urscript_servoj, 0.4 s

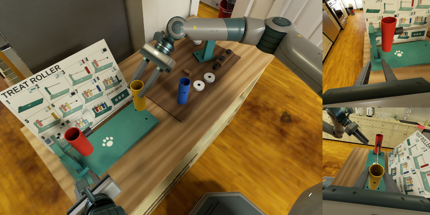R joints 86 31 -85 76 -51 56 -57, 723 -11 1065, 1 81 -59, 100 -2 -1, 49. L joints 27 39 -16 133 -151 97 36, 627 314 988, 74 -1 -67, -1 -100 0, 40. Torso joints 716. Base. Camera 358 244 1623, 37 -40 -84, -73 -68 0
servoj([1.5097, 0.5461, -1.4914, 1.3311, -0.8841, 0.9746, -0.9965]) # right
rq_move(157) # right
servoj([0.4789, 0.6877, -0.2850, 2.3205, -2.6400, 1.6885, 0.6322]) # left
rq_move(176) # left
set_torso([0.716])
set_base([0.000, 0.000, 0.0000])

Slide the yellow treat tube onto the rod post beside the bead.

servoj([1.5123, 0.5286, -1.4944, 1.3307, -0.8913, 0.9621, -0.9814]) # right
rq_move(177) # right
set_base([0.000, 0.000, 0.0003])
